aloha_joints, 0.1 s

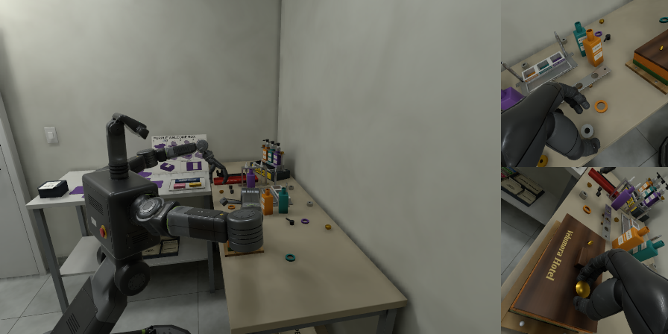R joints 122 75 -123 122 95 -45 -3, 409 -254 86, 0 -1 -100, 68 73 -1, 20, tips 15 29 124, 24 65 125, 6 64 125, -10 43 56, -22 41 51. L joints 94 34 -82 63 114 -71 -14, 588 142 143, -29 -18 -94, -68 73 7, 50, tips 15 -14 125, 24 -79 125, 6 -79 125, -10 -40 66, -21 -39 60. Torso joints 267. Base. Camera -337 -991 719, 69 65 -32, 69 -73 0
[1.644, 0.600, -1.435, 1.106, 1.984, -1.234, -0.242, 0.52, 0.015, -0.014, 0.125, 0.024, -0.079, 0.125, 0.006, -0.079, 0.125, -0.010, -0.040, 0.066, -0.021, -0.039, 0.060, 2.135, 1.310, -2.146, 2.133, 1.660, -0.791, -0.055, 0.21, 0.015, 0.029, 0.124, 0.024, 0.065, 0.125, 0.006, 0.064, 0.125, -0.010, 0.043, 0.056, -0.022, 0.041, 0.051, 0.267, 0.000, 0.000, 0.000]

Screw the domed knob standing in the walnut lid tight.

[1.651, 0.601, -1.434, 1.109, 1.984, -1.238, -0.237, 0.52, 0.015, -0.014, 0.125, 0.024, -0.079, 0.125, 0.006, -0.079, 0.125, -0.010, -0.040, 0.065, -0.021, -0.039, 0.060, 2.089, 1.319, -2.073, 2.256, 1.282, -0.891, 0.577, 0.05, 0.017, 0.040, 0.122, 0.023, 0.059, 0.124, 0.006, 0.060, 0.123, -0.010, 0.044, 0.055, -0.022, 0.041, 0.051, 0.264, 0.000, 0.000, 0.000]
